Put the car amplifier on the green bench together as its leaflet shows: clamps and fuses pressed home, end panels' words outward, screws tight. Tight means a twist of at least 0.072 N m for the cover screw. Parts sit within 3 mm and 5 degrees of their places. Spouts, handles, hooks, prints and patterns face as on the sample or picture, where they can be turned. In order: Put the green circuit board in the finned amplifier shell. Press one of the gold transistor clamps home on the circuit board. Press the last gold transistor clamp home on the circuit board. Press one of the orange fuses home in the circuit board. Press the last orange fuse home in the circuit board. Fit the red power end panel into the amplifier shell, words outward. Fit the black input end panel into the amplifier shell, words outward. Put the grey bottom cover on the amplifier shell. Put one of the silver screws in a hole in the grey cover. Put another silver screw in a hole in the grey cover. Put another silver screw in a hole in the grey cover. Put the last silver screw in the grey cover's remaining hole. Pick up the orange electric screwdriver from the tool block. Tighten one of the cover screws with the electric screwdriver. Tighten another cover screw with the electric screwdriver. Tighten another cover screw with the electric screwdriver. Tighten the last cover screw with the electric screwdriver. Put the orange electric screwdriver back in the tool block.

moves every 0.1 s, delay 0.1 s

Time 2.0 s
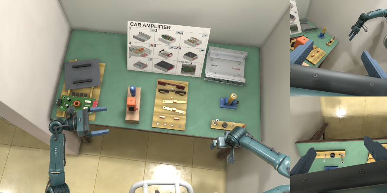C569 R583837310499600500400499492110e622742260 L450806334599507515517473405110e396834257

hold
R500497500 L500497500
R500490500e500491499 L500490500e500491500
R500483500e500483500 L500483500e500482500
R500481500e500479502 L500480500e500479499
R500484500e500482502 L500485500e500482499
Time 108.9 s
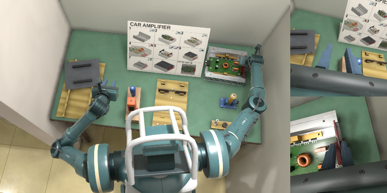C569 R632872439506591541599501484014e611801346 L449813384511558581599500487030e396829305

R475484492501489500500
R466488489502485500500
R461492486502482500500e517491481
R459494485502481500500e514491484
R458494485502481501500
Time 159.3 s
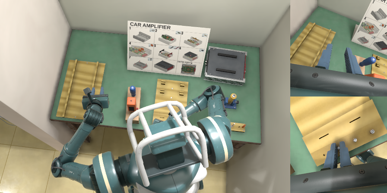C569 R518881350515591538593500465008e573823368 L435813374494558582600500508030e400829285

R500492500e495490508
R500489500e493486511
R503486503e496481513
R508484508500501500500e504479512
R516485515500503500500
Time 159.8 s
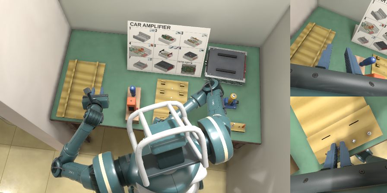C569 R518877350514591538594500465008e571817373 L435813374494558582600500508030e400829285

R525486523500504500500
R532488530500504500500
R537490535500505500500
R540491538500506499500
R542492538500506499500e549470486
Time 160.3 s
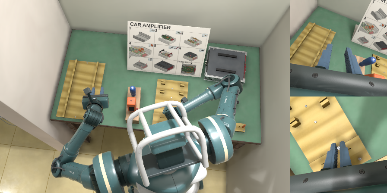C569 R534869365517592536590500457008e590805374 L435813374494558582600500508030e400829285

R542492538501505500500e545470482
R541493537501505500500e541476478
R542494538500506499500e537483475
R542495538500506499500e531485476
R542495538500506500500e525485478
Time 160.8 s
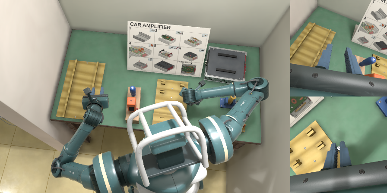C569 R554866384521591535586500449008e613791364 L435813374494558582600500508030e400829285

R541495538500505500500e520486481
R542495538500505500500
R541496537501506499500
R542497538501506500500
R541498537500506500500
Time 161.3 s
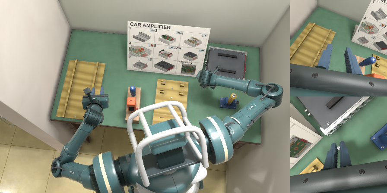C569 R578863407525591532579500439008e624785354 L435813374494558582600500508030e400829285

R541498537500506500500
R541498538500505500500
R541499537500505499500
R541500537501506499500
R541501537501506500500e490501513
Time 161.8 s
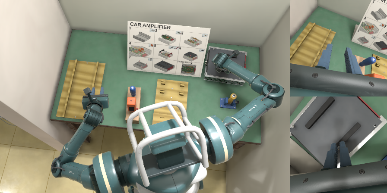C569 R600862428528592529572499431008e624784354 L435813374494558582600500508030e400829285

R541501537500505500500
R540502537500505499500
R538504535500506499500
R533506530501505500500
R526508523501503500500
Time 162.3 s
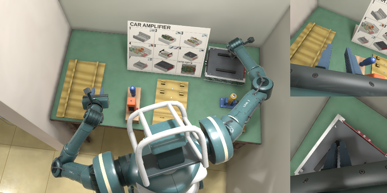C569 R619863447531592526565499424008e615787363 L435813374494558582600500508030e400829285

R516509515500502499500
R507508508
R502506503
hold
R500501500
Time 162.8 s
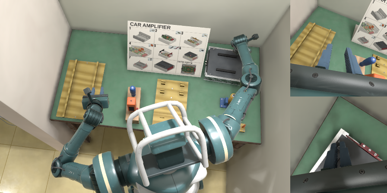C569 R627867454532591525563500422008e606792369 L435813374494558582600500508030e400829285

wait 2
R502501501
R505503502
R507505504
R507506504501501500500
R505507502
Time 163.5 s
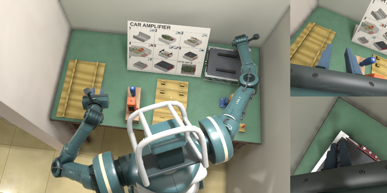C569 R629869455532591525563500422008e604794371 L435813374494558582600500508030e400829285

R502507501
R500506500
R500504500
R500502500
hold
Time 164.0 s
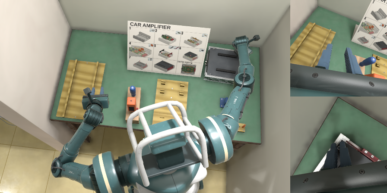C569 R630872456532591526562500421008e600796372 L435813374494558582600500508030e400829285

hold
hold
R500502500500500501510
R500502500500500501508
hold
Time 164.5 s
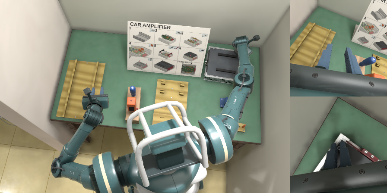C569 R630872456532591526562501421011e600797372 L435813374494558582600500508030e400829285

hold
R500498500
R500494500
R500489500
R500484500
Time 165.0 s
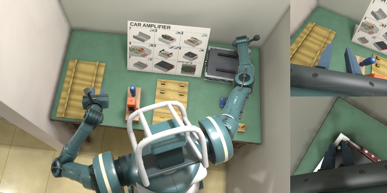C569 R630871456531591526562501421016e601796372 L435813374494558582600500508030e400829285

R500484500
R500487500
R500493500
hold
hold
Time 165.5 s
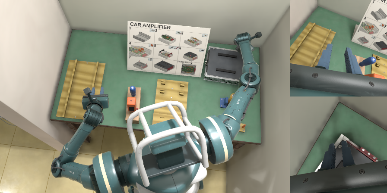C569 R630864456532591526562501421016e605792370 L435813374494558582600500508030e400829285

hold
hold
Re500504500
Re500508499
R500500500e500510498
Re500511498
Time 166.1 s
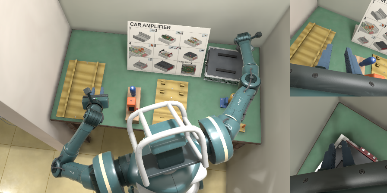C569 R630864456531591526562501421016e605793370 L435813374494558582600500508030e400829285

hold
Re499509498
R500500500
Re498511498
hold
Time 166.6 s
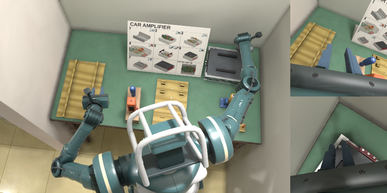C569 R630864456532591526562501421016e605798369 L435813374494558582600500508030e400829285

R500501500499500500500e495510499
R500500500e493511500
Re494510499
Re495508499
Re494509499
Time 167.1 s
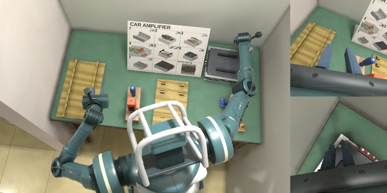C569 R630864456531591525562500422016e602803368 L435813374494558582600500508030e400829285

Re493510499
R500500500e494509500
Re495507500
R500500500
hold
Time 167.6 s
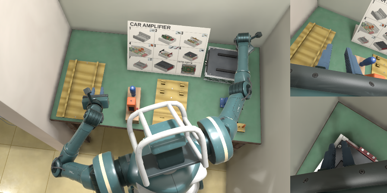C569 R630864456531591525562500421016e599808368 L435813374494558582600500508030e400829285

hold
R497499499500498500500
R494498498500496500500
R489497495500493500500e515505486
R483496493500490500500e521503482
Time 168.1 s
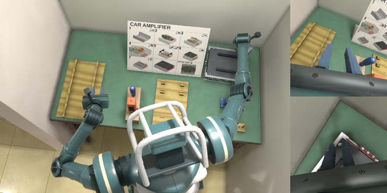C569 R629864455531591526564500423016e601809366 L435813374494558582600500508030e400829285

R477495491500487500500e523502480
R473495489500485500500
R471494488500483500500
R471494489500483500500
R475495491499486501500
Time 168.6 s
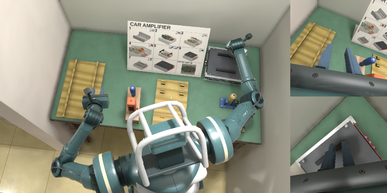C569 R617861450524591533581500441016e612811356 L435813374494558582600500508030e400829285

R480496492499489501500
R486497494500492500500
R491498496500494500500
hold
hold
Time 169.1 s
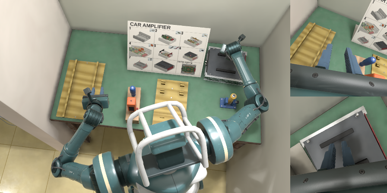C569 R607859445517591537591500458016e616810352 L435813374494558582600500508030e400829285

hold
R499492501500500500504 L494500499500499500500
R499483501 L487500498500497500500
R500480500 L476500496500494500500
R501482500 L468501493500492500500
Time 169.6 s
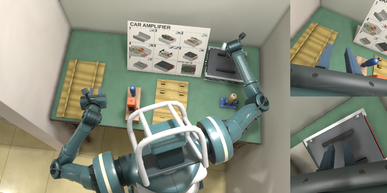C569 R606856446517591537591500459020e617809352 L432813373492558581600500510030e399828283

R500488500 L460503488500490500500
L456504484500489500500
L461504482500490500500
L469505482500491501500
L479504485500493501500
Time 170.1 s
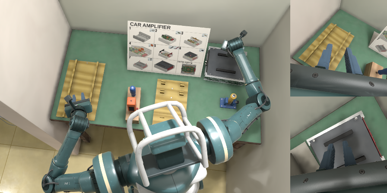C569 R606851446517591537591500459020e618807353 L411815365477557579596500528030e393824268

L487503489500496500500
L494501494
hold
hold
hold
B499502498
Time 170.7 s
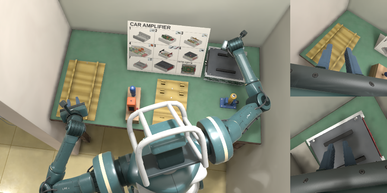C569 R606851446517591537591500459020e618807353 L406816361473557577594500533030e393822260

B495508490
B490516480
B486524471
B483529465
B481531462
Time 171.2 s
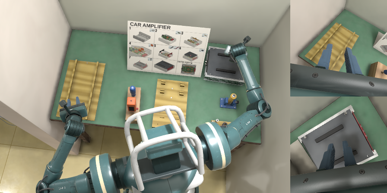C569 R611851435519591536589500454020e617807342 L406816361477557579596500528030e387822261

B481531461
R501500500 L500500500 B483529464
B486523471
B490516480
B495508490
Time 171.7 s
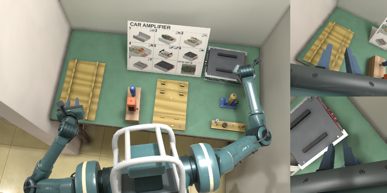C569 R619850406524591534582500443020e613807313 L406816361488557581599500515030e374822264

hold
hold
hold
hold
hold
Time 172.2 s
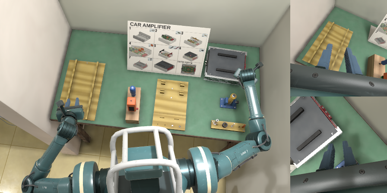C569 R620851403524591533581500441020e612807310 L406816361489557581599500513030e373822265

hold
R494500503500499500500
R487499506500497500500
R476498510500494500500
R467498512500492500500
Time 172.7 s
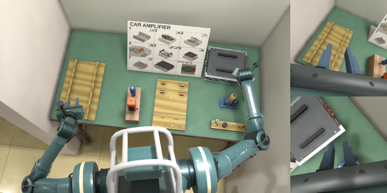C569 R617851404524591533582500443020e611808311 L406816361489557581599500513030e373822265

R459499508500489500500
R454501502500486501500
R452504492500484501500
R452507483500483500500
R452509477500482500500
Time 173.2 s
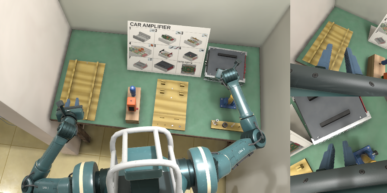C569 R595851405515591538593500463020e608811313 L406816361489557581599500513030e373822265

R452510475500481501500
R453512474500481501500
R453513474500481500500
R453514471499481500500
R455514469499481501500
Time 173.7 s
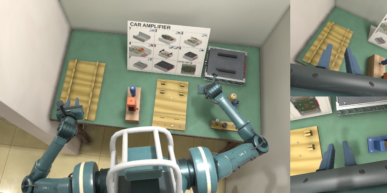C569 R567857390501591541600499500020e611813306 L406816361489557581599500513030e373822265

R458514466500481501500
R460514464500481500500
R461514462499482500500
R461515460499482501500
R463515460500482501500
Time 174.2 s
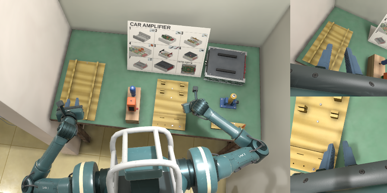C569 R547864372488591539595500531020e611816301 L406816361489557581599500513030e373822265

R463514460500482500500
R467512465500484500500
R473511471500486500500
R480508479499490500500
R487505486499494500500
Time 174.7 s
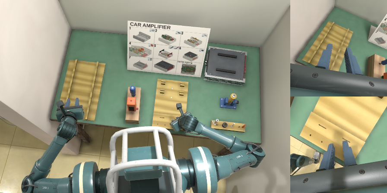C569 R530871352476591534581500558020e609821298 L406816361489557581599500513030e373822265

R494503494
R498501498500499500500
R500500500
hold
hold
hold
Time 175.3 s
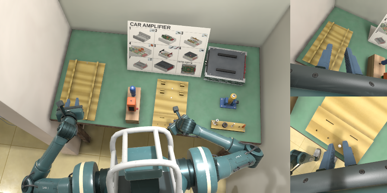C569 R526872348474591532578500563020e608823297 L406816361489557581599500513030e373822265

R501500501
hold
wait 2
R500505500
R499510500
R498515500
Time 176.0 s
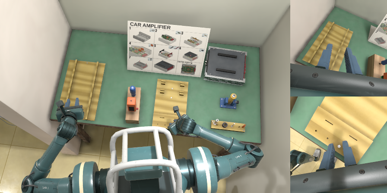C569 R526873349475591532578500563020e608823297 L406816361489557581599500513030e373822265

R498517500
R500515499
R500510499
R500505500
hold
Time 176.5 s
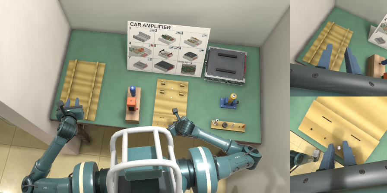C569 R526881349475591532578500563020e606825296 L406816361489557581599500513030e373822265

hold
R500500500500500500480
hold
hold
hold
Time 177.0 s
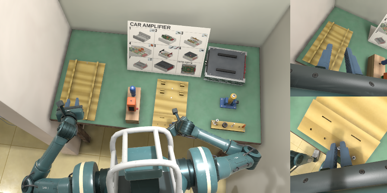C569 R526881349474591532578500563008e606826296 L406816361489557581599500513030e373822265

hold
R500498500
R500495500
R500490501
R501486502
R505484506500502500500
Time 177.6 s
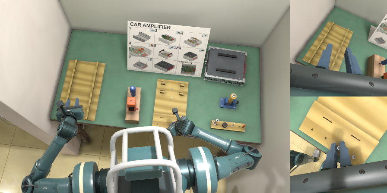C569 R526880349474591532578500563007e606825296 L406816361489557581599500513030e373822265

R509483511500504500500
R516484520500507500500
R523484528500509500500
R530486536500511500500
R533488541500513500500
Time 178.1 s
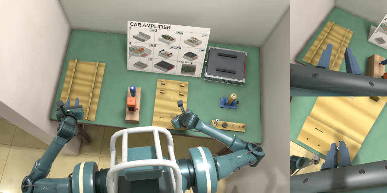C569 R532870357478591534583500555007e609820299 L406816361489557581599500513030e373822265

R535490543500514500500
R536490543501514500500
R536492542501514500500
R536494542500514500500
R536496542500514499500
